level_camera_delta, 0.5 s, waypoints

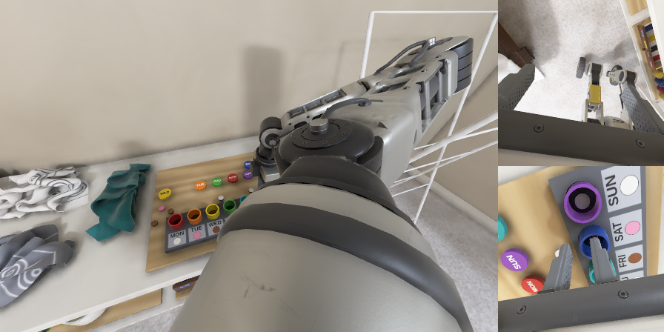R 44 424 347, -6 100 -1, 25 0 -97, 24. L -403 186 -198, 0 100 0, 40 0 91, 110. Base. Head -66 43. Camera 491, 0 68 73, 100 0 0

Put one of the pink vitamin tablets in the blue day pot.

R501501505500538494500 L500500500 B500500500 E501500
